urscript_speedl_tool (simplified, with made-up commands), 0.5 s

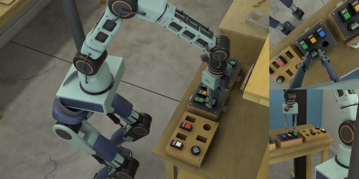R 211 1090 826, 0 100 0, 76 0 65, 34. Camera 1165, -7 77 64, 100 9 0

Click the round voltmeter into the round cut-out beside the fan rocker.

speedl(in_tool([0.001, 0.000, 0.044, 0.00, 0.00, 0.00]), a=5)
rq_move(255)
